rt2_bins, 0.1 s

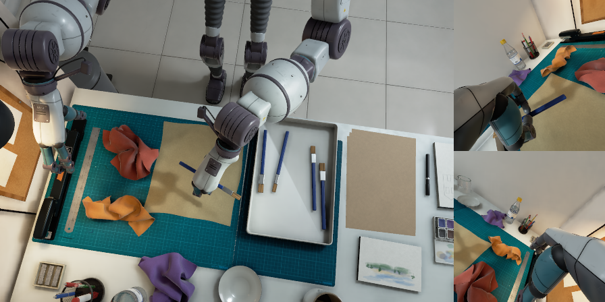R 707 -339 226, 0 0 -100, 100 0 0, 119, tips 21 -14 152, 30 130 154, 6 130 155. L 731 8 79, -2 0 -100, -93 35 2, 0, tips 24 -44 132, 27 -70 135, 9 -56 79. Base. Camera 924 78 1038, -29 -3 -96, -14 99 1

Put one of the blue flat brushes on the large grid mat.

0 128 128 128 128 128 128 0 128 128 128 128 128 128 128 128 128 132 119 124 128 126 141 255 128 128 128 128 128 128 128 128 128 128 128 128
